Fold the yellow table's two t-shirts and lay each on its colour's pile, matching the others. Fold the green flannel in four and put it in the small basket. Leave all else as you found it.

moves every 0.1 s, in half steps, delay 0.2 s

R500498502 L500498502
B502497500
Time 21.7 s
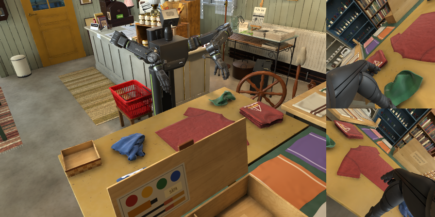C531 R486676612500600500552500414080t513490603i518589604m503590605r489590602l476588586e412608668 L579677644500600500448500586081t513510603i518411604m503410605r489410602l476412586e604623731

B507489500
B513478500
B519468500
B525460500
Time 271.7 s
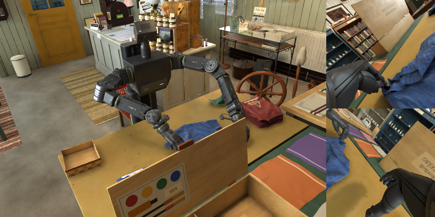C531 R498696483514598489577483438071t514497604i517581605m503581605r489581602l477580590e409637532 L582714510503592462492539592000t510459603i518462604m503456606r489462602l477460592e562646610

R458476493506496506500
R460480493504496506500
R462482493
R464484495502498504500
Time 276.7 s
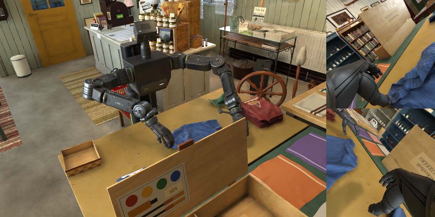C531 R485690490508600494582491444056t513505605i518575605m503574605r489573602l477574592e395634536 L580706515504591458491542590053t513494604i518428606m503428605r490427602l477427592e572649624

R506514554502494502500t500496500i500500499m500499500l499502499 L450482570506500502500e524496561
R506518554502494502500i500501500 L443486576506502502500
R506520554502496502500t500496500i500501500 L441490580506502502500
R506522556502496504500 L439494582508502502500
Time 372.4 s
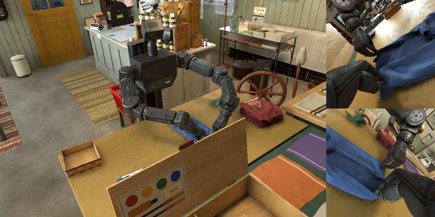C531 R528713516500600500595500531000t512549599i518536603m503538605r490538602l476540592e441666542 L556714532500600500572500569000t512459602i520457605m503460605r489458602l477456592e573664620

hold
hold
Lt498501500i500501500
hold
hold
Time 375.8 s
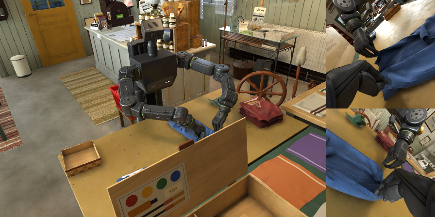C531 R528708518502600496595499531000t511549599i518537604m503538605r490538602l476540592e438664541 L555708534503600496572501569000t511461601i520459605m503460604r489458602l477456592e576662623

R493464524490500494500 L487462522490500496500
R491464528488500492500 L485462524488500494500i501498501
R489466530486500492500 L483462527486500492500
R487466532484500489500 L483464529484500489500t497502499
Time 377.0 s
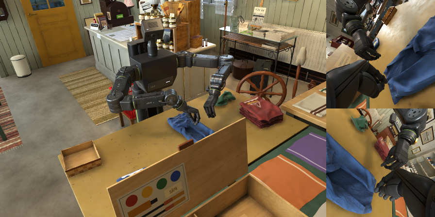C531 R523692532516595473594494533000t512548602i520541603m503542605r490542602l477543592e421656539 L548692546516595474573507568000t512462600i521458606m503461604r489458602l477456592e587652640

R496494508498500498500i501502501 L496496506498500500500i499500500
Rt498492502i501500501m500499500
Rt497493502 L498500502t496501500i499501500
Rt497492503i501501501m499500500
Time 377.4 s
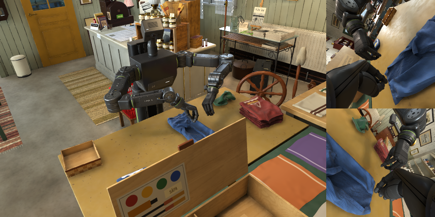C531 R522690534518594471594492533000t512546601i520540604m503542605r490542602l477543592e419656539 L546690548518594471573508568000t512461600i521457606m503460605r489458602l477456592e588651642

Rm500501500
Ri502501501m500501500l500501500
R500500496502504500500t497486503i502506502m500507501r499507502l498506501 L502498498502496502500t496508502i500495502m500493502r499493501l499494501e498496496
R500500488506510500500t496472504i501519503m499519502r499520502l498516502 L506498494502490506500t496523503i501482503m499480503r499481502l498486502e498494496
R501500484510516500500t497465503i500529501m499529502r500528500l499525500 L510500492504484508500t496533501i502472502m499473502r499473500l499475501
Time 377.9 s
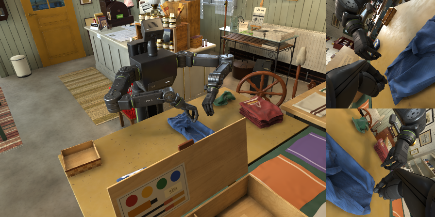C531 R522690534518594471594492533000t512545602i521540605m502541605r490542602l477543592e419656539 L546690548517594471573508568000t511461600i520458606m503460605r489458602l477456592e588651643

R501500482512518500500t499472500i499527499m501522499r501521499 L512500492506482510500t500527500i500478500m501478499r501479499l501478499
R503500482512520500500t501484499i498515498m501513498l500512499 L512500490506480510500t501515499i499484498m501487498
R503502482512520500500r500505499l501507499 L512500488506480512500t502505500i497494498m501493499r501495499l501493498
R503504482514520498500t502497499i498501499 L510502488506480512500t502501501
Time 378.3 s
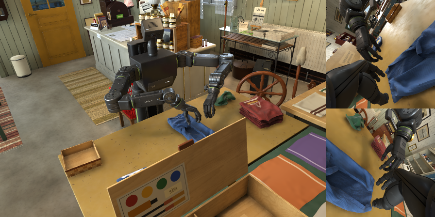C531 R522690531515595474597491525041t509513605i522567607m502567607r489568603l475567593e419656539 L548690547515595474567509574044t508490603i521433608m502435607r489433603l475433594e588650642

R503504480514522498500t502499500i498500500m501501500l502502499e506498500 L510504486506478512500t502499501
R505504480514524498500i498500500l500503499 L513506484506476514500
R505506478516526501500t501500500 L513508484506474514500
R507508478516526501500 L513510484508474514500t501500500
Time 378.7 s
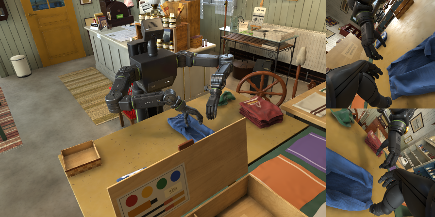C531 R522691528513597481599489511053t511506604i520573605m503572605r489573602l477573592e420656539 L550691544511597480556511582055t510495604i519427606m503428606r489428602l476426592e587651640

R509508478518526501500 L513508482508474514500
R509510478518528499500t501500500i499499500 L513508480507472516500t501500500i499501499
R511510478516528499500 L513510480507472516500t501499501
R511512478514530500500 L513512482508470512500
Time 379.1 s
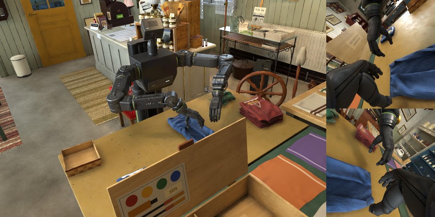C531 R523692524511599488599489496053t512506604i519573606m503572605r489573602l476575592e422656539 L552693542506599485543511590054t511494604i519427606m503428606r489428602l476426592e586651638

R513512480510530502500 L511512482508470508500
R513516484506530504500 L509514480506470504500
R513518484504530506500 L507518480506470500500
R514520486502530506500 L505520480506470500500
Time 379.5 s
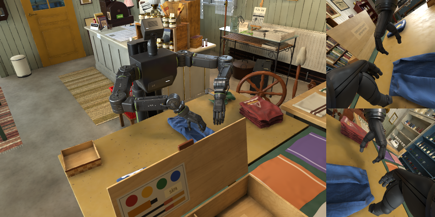C531 R526695520509600497596491475053t512506604i518572606m503572605r489573602l476575592e426657539 L555695537498600491523509597053t512494605i518428605m503428606r489428602l476426592e584652635

R514520486502528506500e532500501 L503522480506472498500
R516522491502526504500e532498501 L501522480504474498500e479502469
R514522490502524504500 L501522482504476498500e481498469
R516520493502524504500 L499520482504476500500
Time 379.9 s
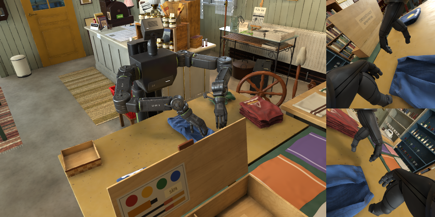C531 R528699517505600498590495458053t512506604i518572606m503572605r489573602l476575592e431658539 L556699534499600495505505600053t512493605i518428605m503428606r490428602l476426592e582652630

R514520492500522504500 L499520484504478500500
R514520494500520504500 L499520484504480500500
R512520494500520504500 L498520486504482498500
R508514498 L500514492502486498500
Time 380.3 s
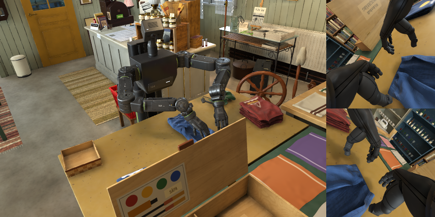C531 R531703515502600499583498445053t512506604i518572606m503572605r489573602l476575592e436658540 L556703530499600498490502599053t512493605i518428605m503428606r490428602l476426592e579652626

R504506500 L498506498
R500500502500502500500
L498498502
hold
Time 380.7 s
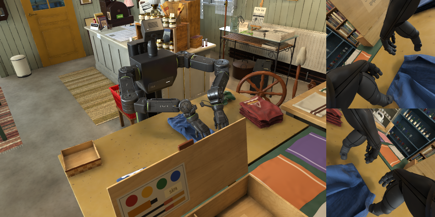C531 R533706514500600500578500437053t512506604i518572606m503572605r489573602l476575592e439659540 L556706528500600500481500598053t512493605i518428605m503428606r490428602l476426592e576653623

hold
R498504500500498500500 L498504502
R496510498 L500510500500502500500
R494514498500496500500 L500514500500504500500
R492516498 L500516500
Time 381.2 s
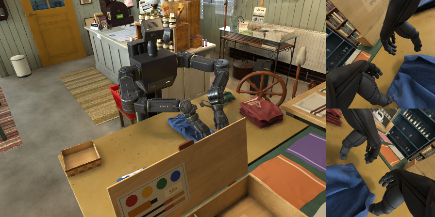C531 R533706514500600500578500437053t512506604i518572606m503572605r489573602l476575592e440659540 L556706528500600500481500598053t512493605i518428605m503428606r490428602l476426592e576653622

R494518498500496500500 L498518502500504500500
R496520498500496500500 L498520502500504500500
R498522498500496500500 L498520500500506500500
R498522500500496500500 L498522500
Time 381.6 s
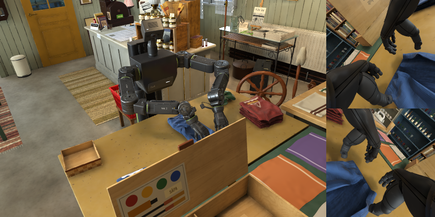C531 R532709513500600500579500439053t512506604i518572606m503572605r489573602l476575592e439661540 L556709528500600500483500598053t512493605i518428605m503428606r490428602l476426592e576655622

R500522502500496500500 L498524500500504500500
R502522504 L498524500
R506522504 L498520500
R508520506 L498520500
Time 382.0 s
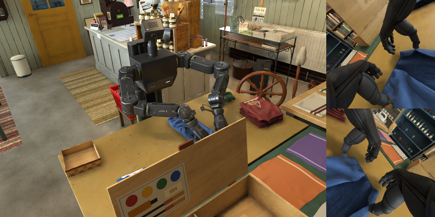C531 R532713513500600500581500441053t512506604i518572606m503572605r489573602l476575592e439663541 L556713527500600500486500599053t512493605i518428605m503428606r490428602l476426592e576657622

R510518506 L498518502
R510516508 L498516502
R510514508500498500500 L498514500
R510512508 L498512500
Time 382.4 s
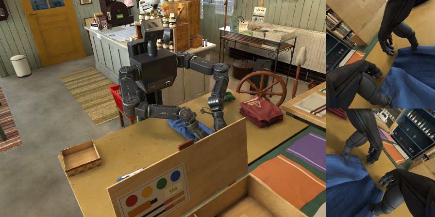C531 R533717513500600500581500441053t512506604i518572606m503572605r489573602l476575592e440665541 L556717527500600500486500599053t512493605i518428605m503428606r490428602l476426592e575660621

R508508506 L498508502500502500500
Rt501501500
Lt501500500
Rt503502501
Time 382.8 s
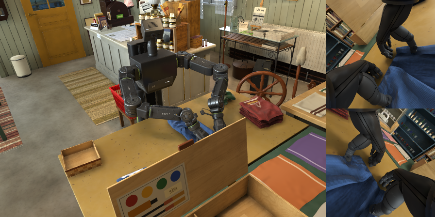C531 R535719514500600500582500442054t511505604i518572606m503572605r489573602l476575592e442666542 L555719527500600500486500599053t512493605i518428605m503428606r490428602l476426592e574661621

Rt504503501
Rt504504501i500499500m500498500r500498500l500499500 Lt501498500i500503500m500503499r500502500l500503500
R498504502t503505500i500496500m500495500r500495500l500496500 L500506504t501495500i500505500m500506499r500505500l500505500
R496504504m500495500r500495500l500497500 L500506506i500505500m500505500r500505500l500505500
R494504504i500496500m500495500r500495500l500500499 L498506508t500495500i500505500m500505500r500505500l500505500
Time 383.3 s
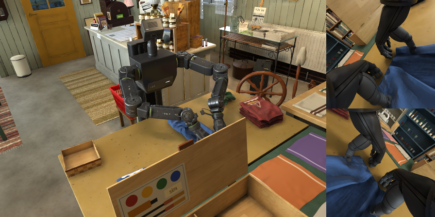C531 R535719515499600500582501442054t510505604i518572606m503572605r489572602l477574592e443666542 L555719527500600501487499599051t512493604i518429605m503429606r490428602l477427592e574661621

R494504506t502505500i500495500m500495500r500495500l500502498 L498506508t500495500i500505500m500505500r500505500l500505500
R494504506t502505501i500495500m500495500r500495500l500502498 L498506508t500495500i500505500m500505500r500505500l500505500
R494504506t502506501i500495500m500495500r500495500l499507498 L500506508t501495500i500505500m500505500r500505500l500505500
R494504504i500494500m500495500r500495500 L500506508i500505500m500505500r500505500l500505500
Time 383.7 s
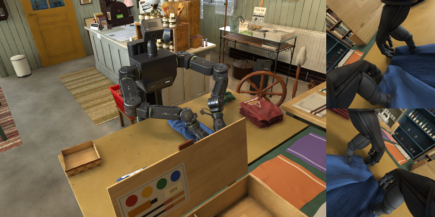C531 R535719515499600500582501442045t510508604i518566606m504565605r489566602l478568593e442666542 L555719528500600501487499599041t512489604i517436605m503436605r490435602l477434592e575661622

R494506504t503505500i500494500m500495500r500495500 L500506510t501495500i500505500m500505500r500505500l500505500
R494506506t503505500i500494500m500495500r500495500 L500506510i500505500m500505500r500505500l500505500
R492506506t503506500i500494500m500495500r500495500 L500506508t501496501i500505500m500505500r500505500l500505500
R492506506i500494500m500495500r500495500 L498506508t500496501i500505500m500505500r500505500l500505500
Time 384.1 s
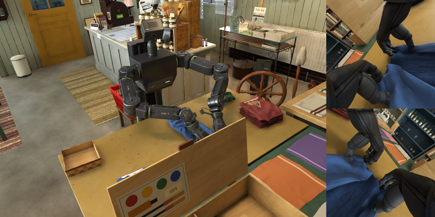C531 R534719516500600500582501442035t510512605i518560606m504559605r489560602l477575592e441666542 L555719529500600500487500599032t512486604i517441605m503442605r490440602l477439592e576661623

R494506506t503505500i500493500m500494500r500495500 L498506510t500496500i500505500m500505500r500505500l500505500
R494506506t502505500i500493500m500494500r500495500 L500506510t501495500i500505500m500505500r500505500l500505500
R494506506t502505500i500493499m500494499r500495500e496494498 L500506510t501495500i500505500m500505500r500505500l500505500
R494506506t503505500i500493499m500494499r500495500e496494498 L500506508i500505500m500506500r500505500l500505500
